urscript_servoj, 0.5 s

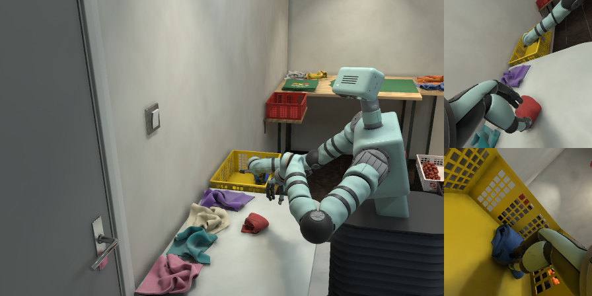R joints 50 24 -11 50 15 -118 142, 583 -451 28, -3 -31 -95, -9 -95 31, 0, tips 10 29 105, 18 40 105, 6 44 107. L joints 43 74 -23 144 93 -86 59, 397 174 252, -1 -1 -100, -77 64 0, 29, tips 13 -18 104, 18 -60 105, 3 -60 105. Torso joints 166. Base. Camera 153 1553 997, 29 -89 -36, -96 -29 -3
servoj([0.8691, 0.4254, -0.1858, 0.8771, 0.2591, -2.0680, 2.4705]) # right
rq_move(254) # right
set_thumb([0.010, 0.029, 0.105]) # right
set_index([0.018, 0.040, 0.105]) # right
set_middle([0.006, 0.044, 0.107]) # right
servoj([0.7566, 1.2832, -0.3932, 2.5122, 1.6200, -1.5034, 1.0355]) # left
rq_move(162) # left
set_thumb([0.013, -0.018, 0.104]) # left
set_index([0.018, -0.060, 0.105]) # left
set_middle([0.003, -0.060, 0.105]) # left
set_torso([0.166])
set_base([0.000, 0.000, 0.0000])

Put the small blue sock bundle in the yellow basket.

servoj([0.8686, 0.4246, -0.1760, 0.8822, 0.2632, -2.0785, 2.4686]) # right
rq_move(255) # right
set_thumb([0.014, 0.041, 0.101]) # right
set_index([0.017, 0.039, 0.104]) # right
set_middle([0.004, 0.042, 0.104]) # right
set_index([0.018, -0.061, 0.106]) # left
set_middle([0.003, -0.061, 0.105]) # left
